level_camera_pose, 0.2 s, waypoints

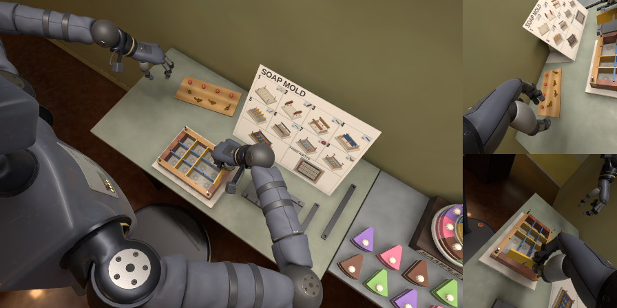R -17 901 325, 1 100 0, -82 1 58, 0, tips 15 38 124, 24 52 126, 6 54 125, -10 43 56, -22 42 51. L -241 851 634, 0 100 0, -98 0 -20, 37, tips 15 -21 125, 23 -72 126, 6 -73 125, -10 -40 66, -21 -39 60. Base. Camera 1054, 1 93 38, 100 -1 0
R496725331501600500418501558000t500500500i500500500m500500500r500500500l500500500 L440713408500600500402500480037t500500500i500500500m500500500r500500500l500500500 B500500500

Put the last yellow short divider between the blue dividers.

R484730336500600500418500558000t501511497i498493497m500496498l501499501 L440713408500600500402500480036l499500499
